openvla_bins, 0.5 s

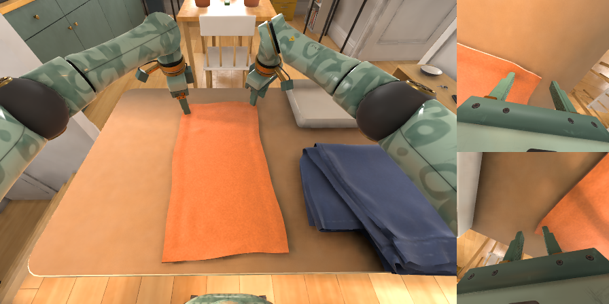R 99 -184 612, -4 40 92, -68 66 -32, 38. L -141 -166 593, 4 48 88, -22 -85 47, 72. Base. Head 0 53. Camera 405, 0 -61 -80

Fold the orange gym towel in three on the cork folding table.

128 110 104 132 110 84 89 127 106 106 135 132 140 137 128 128 128 128 128
